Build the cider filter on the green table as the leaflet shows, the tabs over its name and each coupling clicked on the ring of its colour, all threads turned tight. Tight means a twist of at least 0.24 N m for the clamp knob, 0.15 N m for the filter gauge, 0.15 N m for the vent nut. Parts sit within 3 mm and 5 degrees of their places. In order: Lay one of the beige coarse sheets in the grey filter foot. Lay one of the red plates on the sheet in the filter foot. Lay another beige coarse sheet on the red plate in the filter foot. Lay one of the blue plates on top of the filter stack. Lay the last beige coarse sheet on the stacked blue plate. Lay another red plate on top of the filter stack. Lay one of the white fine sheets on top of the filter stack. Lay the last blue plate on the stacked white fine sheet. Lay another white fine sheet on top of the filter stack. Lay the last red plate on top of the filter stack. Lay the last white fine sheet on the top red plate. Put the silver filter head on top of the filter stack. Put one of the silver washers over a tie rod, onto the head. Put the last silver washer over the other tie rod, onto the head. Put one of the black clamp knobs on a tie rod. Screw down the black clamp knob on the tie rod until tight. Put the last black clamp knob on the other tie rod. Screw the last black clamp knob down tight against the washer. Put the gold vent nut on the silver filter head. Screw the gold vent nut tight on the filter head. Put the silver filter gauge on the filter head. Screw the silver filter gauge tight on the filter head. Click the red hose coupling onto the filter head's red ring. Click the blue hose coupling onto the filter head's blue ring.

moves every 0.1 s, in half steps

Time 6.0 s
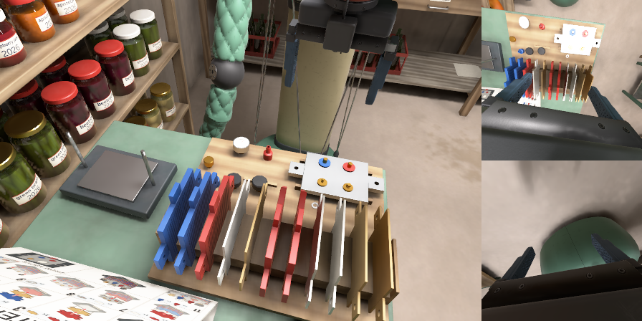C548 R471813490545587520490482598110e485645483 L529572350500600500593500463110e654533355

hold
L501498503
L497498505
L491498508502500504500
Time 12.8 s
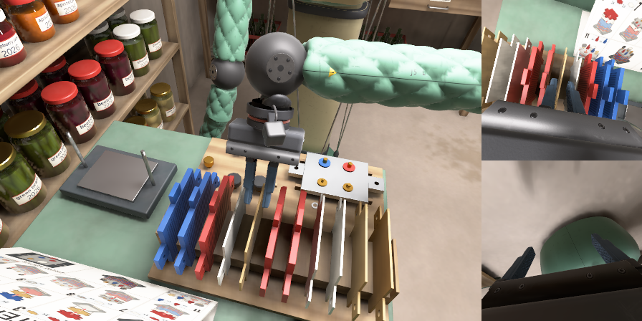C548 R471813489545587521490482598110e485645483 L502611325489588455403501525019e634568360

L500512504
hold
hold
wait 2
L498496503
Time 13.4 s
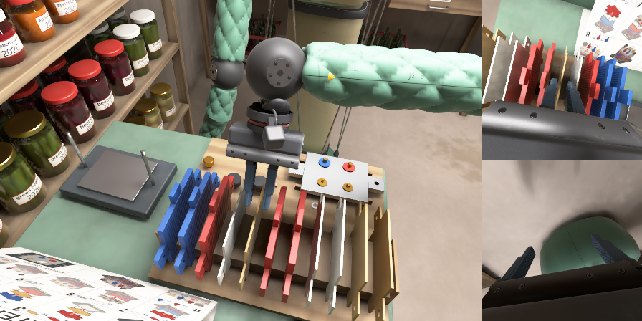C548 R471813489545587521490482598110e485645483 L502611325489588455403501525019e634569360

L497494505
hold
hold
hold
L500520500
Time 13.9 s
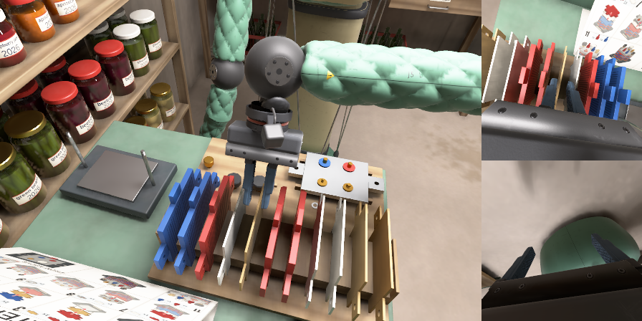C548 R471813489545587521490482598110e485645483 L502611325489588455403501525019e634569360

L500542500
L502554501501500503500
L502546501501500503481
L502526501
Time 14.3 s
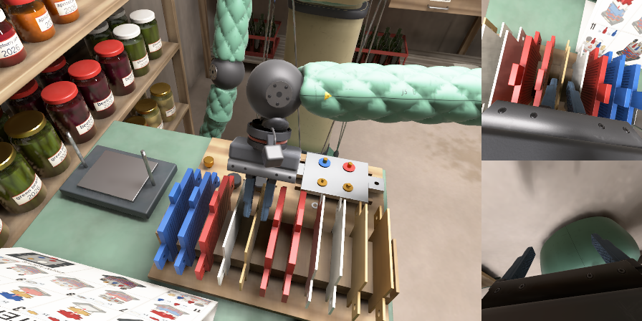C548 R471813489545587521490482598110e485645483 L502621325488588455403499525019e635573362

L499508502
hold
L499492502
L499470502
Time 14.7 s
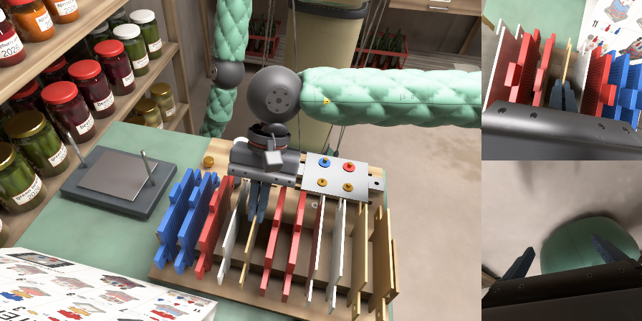C548 R471813489545587521490482598110e485645483 L502622325488589455403499526003e634574362

L499442502498502499500
L499406502491516500500
L497378501482530499500
L496362500474542497500
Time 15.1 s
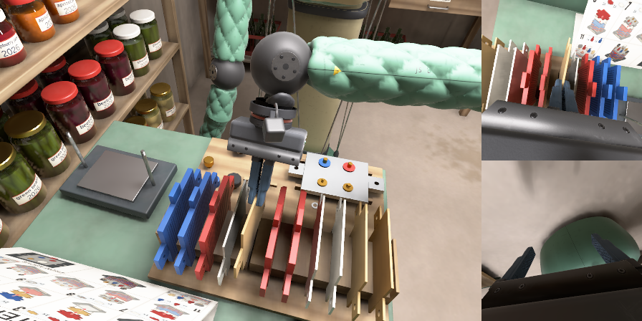C548 R471813489545587521490482598110e485645483 L502605324483586451406502535003e637565359

L490364501471546495500
L471376514463554493500
L451396530456558489500
L425442551450558487500
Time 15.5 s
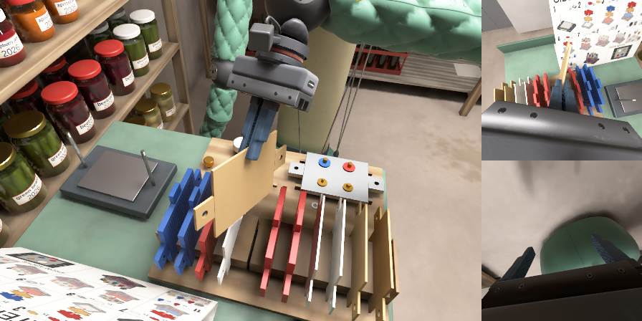C548 R471813490545587521490482598110e485645483 L497580327467573440426520564003e639551355

L407482566448554486500
L396514577448550486500
L393524579448546486500
L394532580447540484500
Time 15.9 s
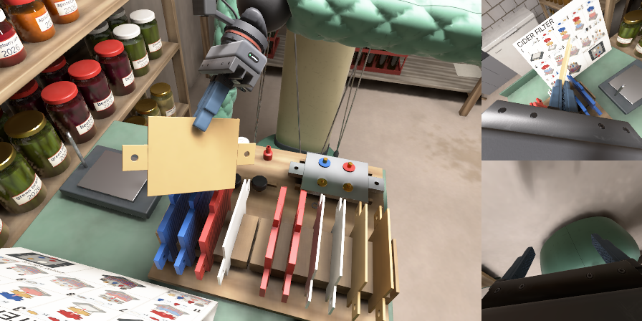C548 R471813489545587521490482598110e485645483 L477581340450553431455552573003e627550353

L396530581445536483500
L395530583443534483500
L398530582441532482500e390514506
L399530580438528483500
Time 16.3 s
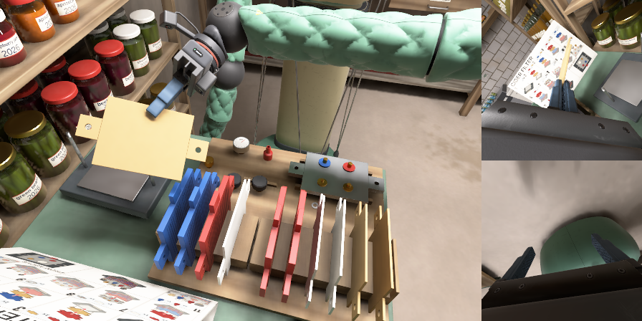C548 R471813489545587521490482598110e485645483 L455588356439531428479582553003e605552353

L402530580438524483500
L403534578440520484500
L409546575443516483500
L432560558456510489500
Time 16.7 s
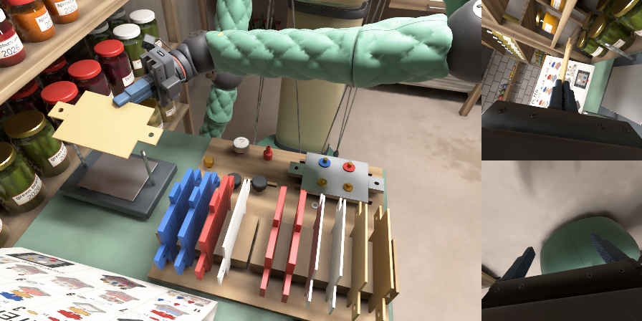C548 R471813489545587520490482598110e485645482 L435596372430508429496599515003e580553357

L457572540470506492500
L479568520484502496500
L495552509494500499500
L501530503
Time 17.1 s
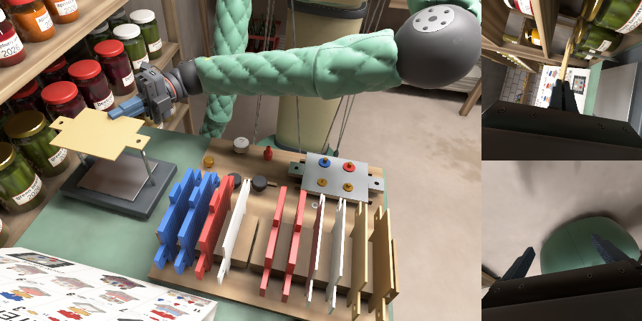C548 R471813489545587521490482598110e486645482 L428609377429500430500600500003e570560362

hold
hold
hold
hold
L504496500
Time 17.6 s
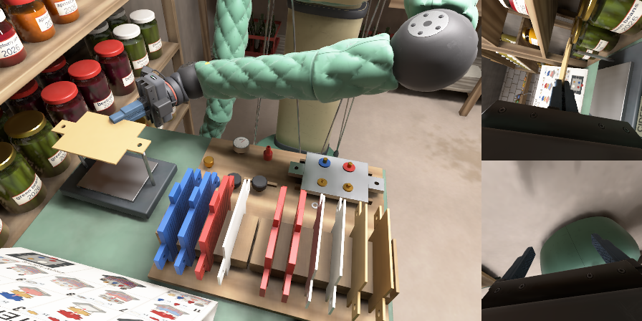C548 R471813490545587520490482598110e485645482 L428611378429500430500600501003e569561363

L507496500
hold
hold
hold
hold
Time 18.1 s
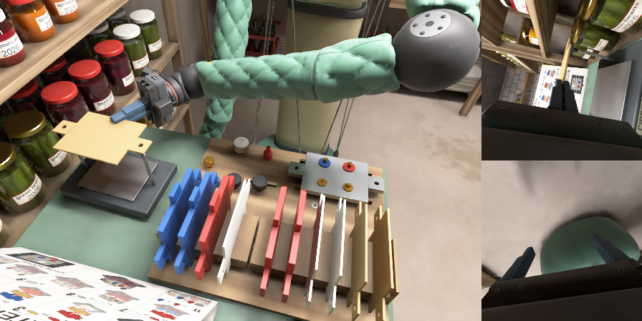C548 R471813489545587520490482598110e485645482 L428611377429500430500600501003e570561363

L503500502498500499500
L503504502
L503506502
L502508501
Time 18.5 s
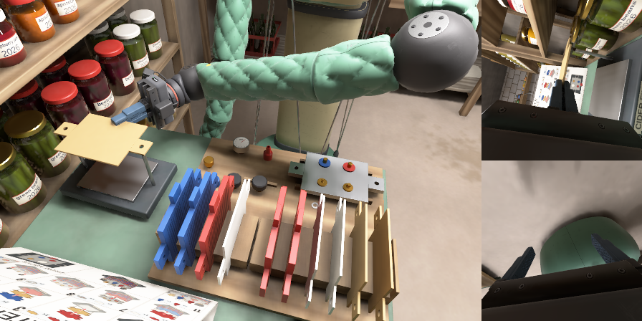C548 R471813490545587520490482598110e485645482 L428613377429500430500600500003e570561363

L502508501
L502508501
L503506502
L503506502
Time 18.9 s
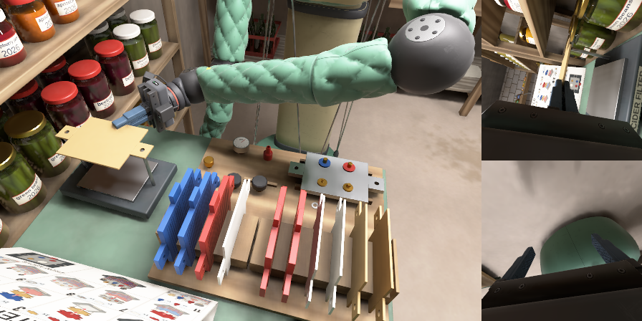C548 R471813489545587520490482598110e485645482 L428615377429500430500600500003e569563364

L503508502
L501508503
L502508501
L503506502
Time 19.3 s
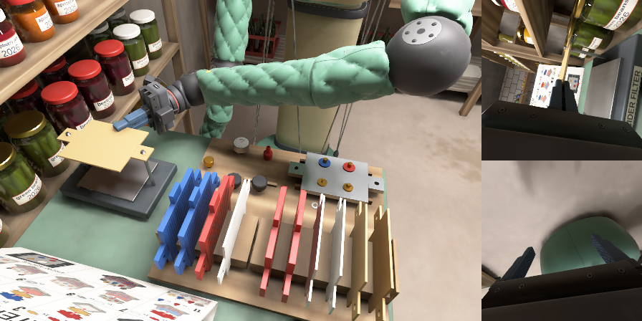C548 R471813489545587520490482598110e485645482 L428617377429500430500600500003e569564364

L504504500
hold
hold
hold
L502520501505500499500
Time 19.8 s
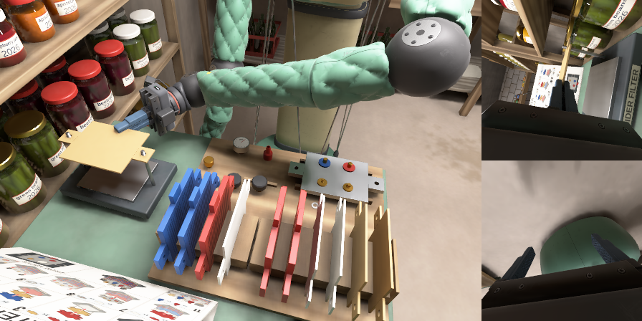C548 R471813489545587520490482598110e485645482 L428618377429500430500600500003e569564364

L502544501514500496500
L503564502519500495500
L503566502520500493500e500526512
L502556501515502495500
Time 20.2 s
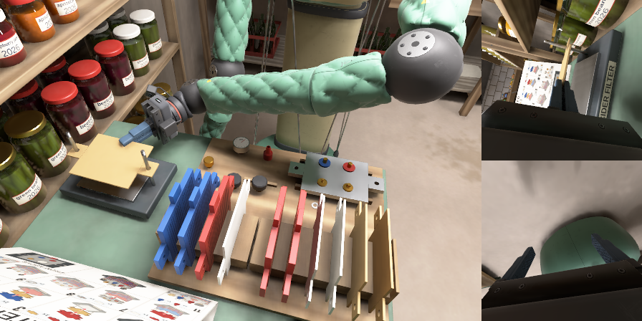C548 R471813489545587520490482598110e485645482 L428630377429511430504599512003e570570366

L502538501509500496510
L503518502505500499507
hold
hold
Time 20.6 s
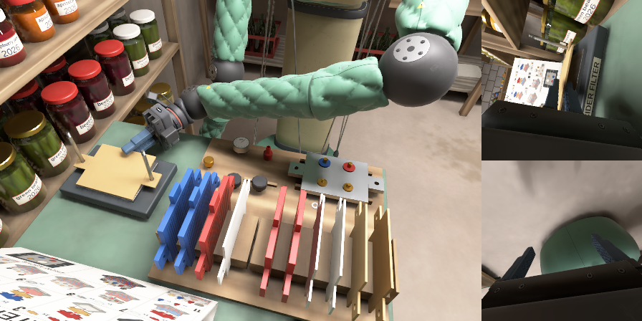C548 R471813489545587520490482598110e485645483 L428635377429515431505599516009e570572367

L505496503
L518496517
L534494533
L544490544
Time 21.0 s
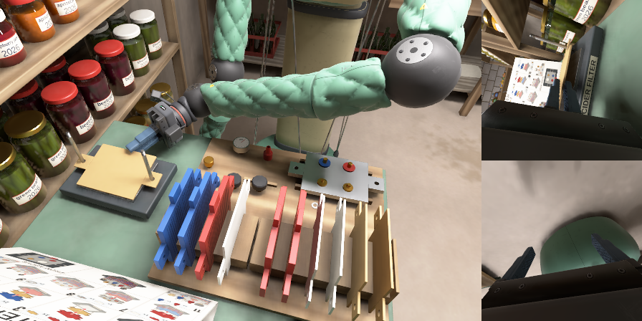C548 R471813489545587520490482598110e485645483 L431635380429515431506598516010e572572367

L548480537502498501500
L548464500519492506500
L553450456541486512516
L562444425561476519500
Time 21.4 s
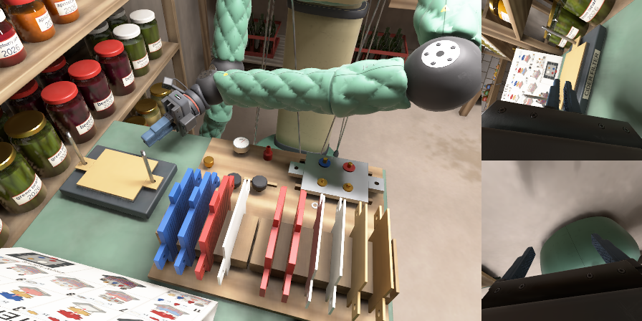C548 R471813489545587520490482598110e485645483 L441629381432523430500595530009e582572363

L570446413570468522500
L577446406574460524500
L577444406571456525500
L577446410566452522500
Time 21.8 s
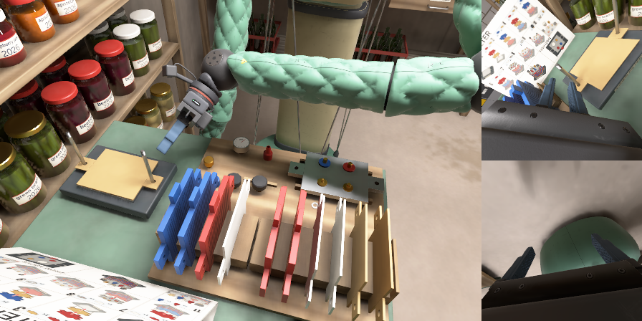C548 R471813489545587520490482598110e485645483 L456618362444548432473567569025e603571359

L576446412563448520500
L577444410560442520500
L576446412556438518500
L576450412553434516500
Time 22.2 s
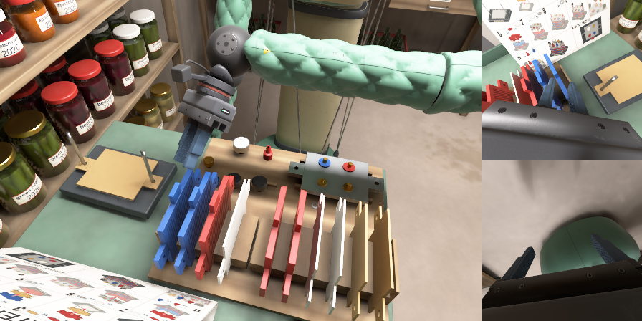C548 R471813490545587521490482598110e485645483 L471608344462570439437528572025e617571359

L572456419548432513500
L558480439542434510500
L540504463535440506500
L521520484526452503500
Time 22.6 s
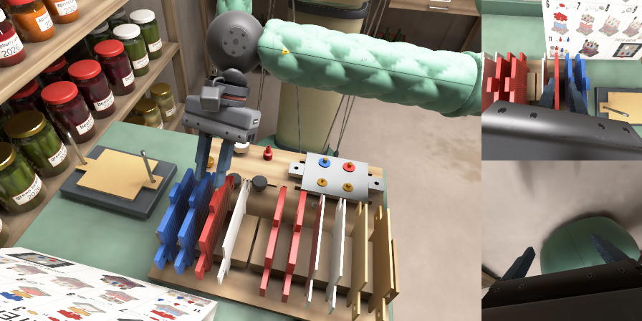C548 R471813489545587521490482598110e485645483 L483604330481585451409503541025e619573360

L510522494515466502500
L503512502506482501500
hold
hold
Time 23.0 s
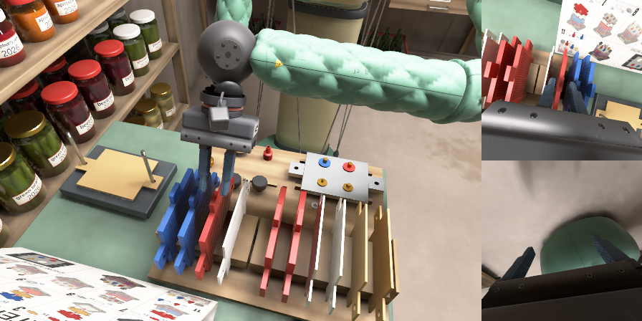C548 R471813489545587521490482598110e485645483 L485607329488588455403500525025e616576361

L501498503
hold
hold
L499498502
L498498503
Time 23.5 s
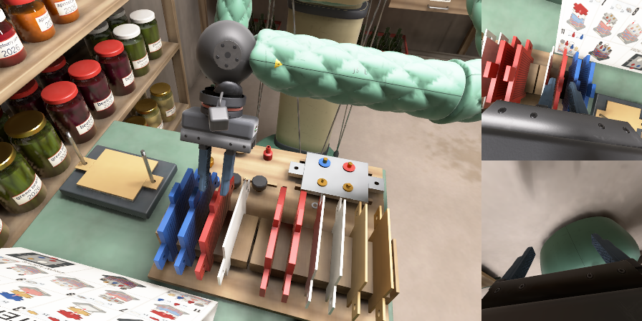C548 R471813489545587521490482598110e485645483 L484607329488588454403500526025e616576361

L498498503
hold
hold
L502516501
L502534501
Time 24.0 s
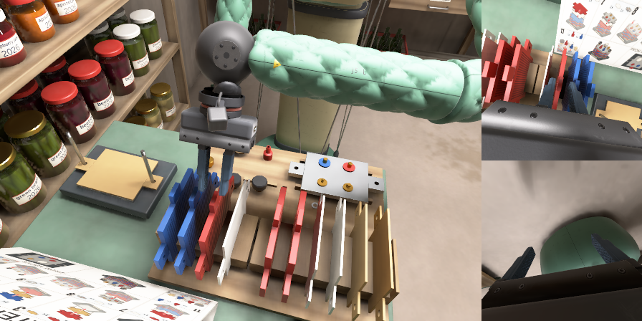C548 R471813489545587521490482598110e485645483 L484608329488588454403500526025e616576361

L501544503
L499536502500500500475
L501522503
hold
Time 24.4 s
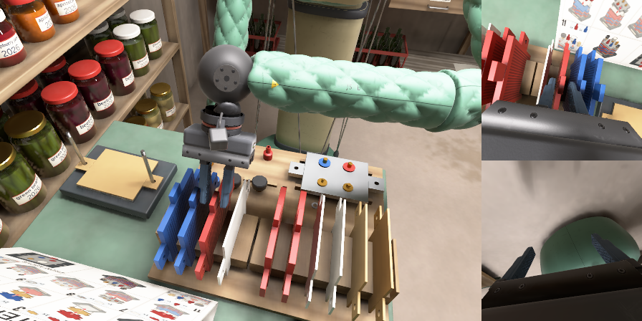C548 R471813489545587521490482598110e485645483 L484616329488588455403500526020e616580363

hold
hold
hold
L501492503
L501468503
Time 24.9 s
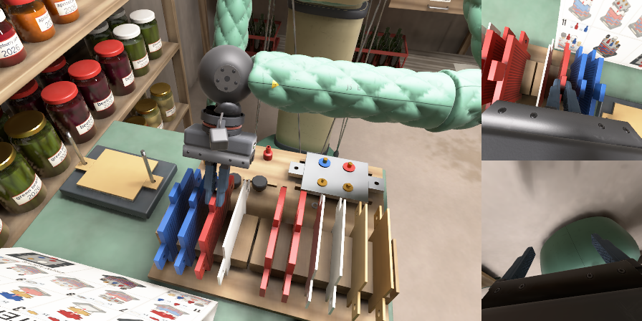C548 R471813489545587521490482598110e485645483 L484616329488588455403500526008e616580363

L500438500500502500500
L500398500496510500500
L498374499491518500500
L495356504485526498500
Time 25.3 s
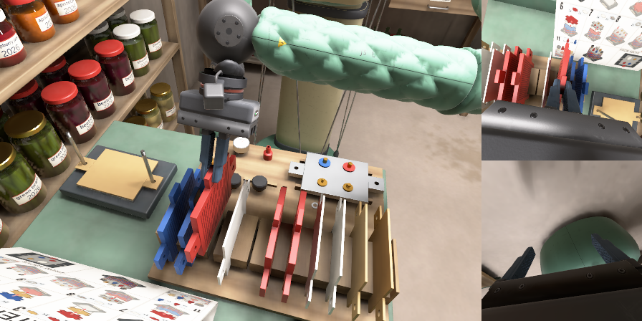C548 R471813489545587521490482598110e485645483 L484595329484587452406502534008e616571359

L488360509480532498500
L466390531471544495500
L444420553460556493500
L421466577453562489500
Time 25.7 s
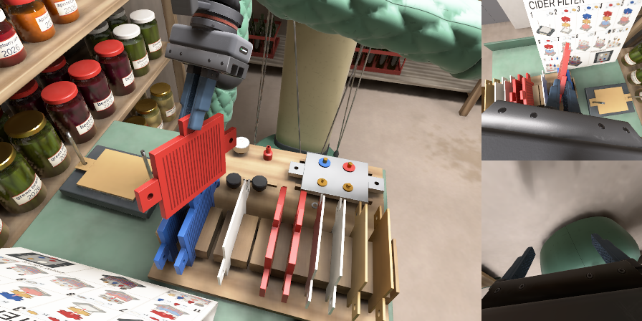C548 R471813490545587521490482598110e485645483 L476575336470575441422516561008e615558354

L410500589448562486500
L402520598440562484500e440494500
L407524599438556483500
L408522600435552481500
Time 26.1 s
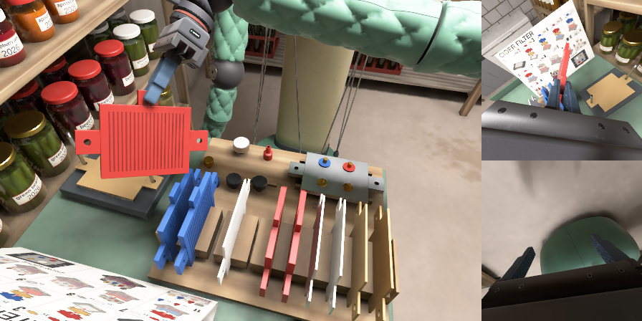C548 R471813489545587521490482598110e485645483 L456579355450553431455553572008e604554354

L407520599431548479500
L407522601428542477500
L412528597427536479500
L425548584429530480500
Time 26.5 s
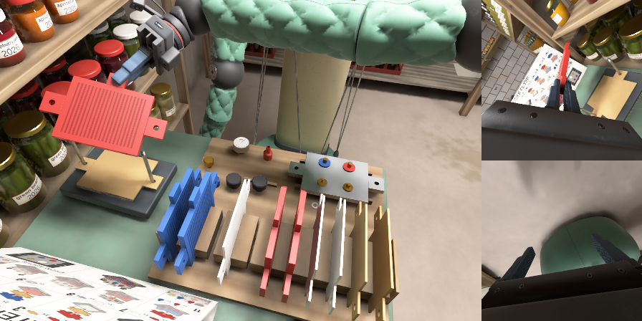C548 R471813489545587520490482598110e485645483 L437585375436524427485589543008e583548355

L441574567433524480500
L463598545443516483500
L483608525454512488500
L497592510467506493500
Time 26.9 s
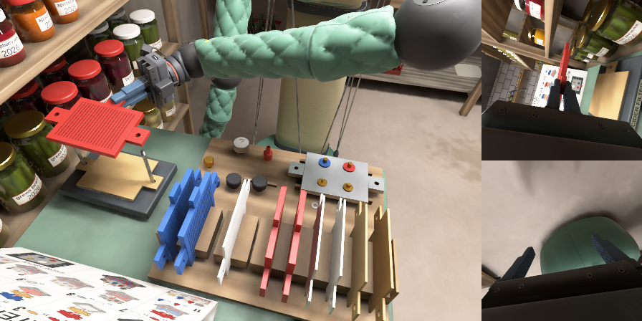C548 R471813489545587520490482598110e485645483 L429605383429504430498600507008e567550361

L503562502480504495500
L503534502490502497500
L503510502
hold
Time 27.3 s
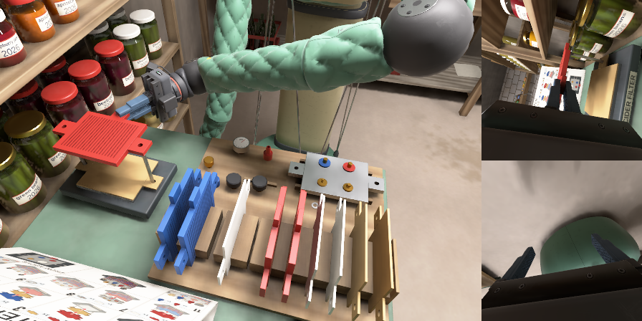C548 R471813489545587520490482598110e485645483 L430612383428501430500600501008e564554363

hold
hold
L503496499497500501500
hold
L504500500497498501500
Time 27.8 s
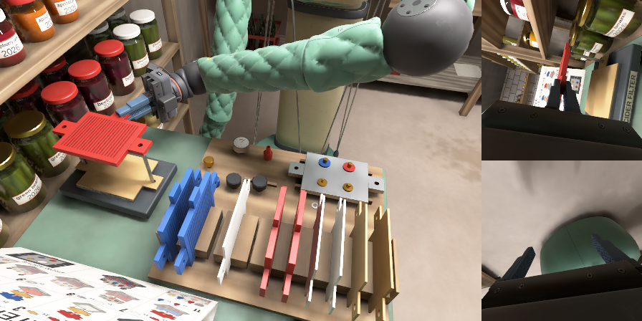C548 R471813490545587521490482598110e485645483 L430612383428500430500600500008e564554363

L504502500497498501500
L504506500
L503506499
L503506502
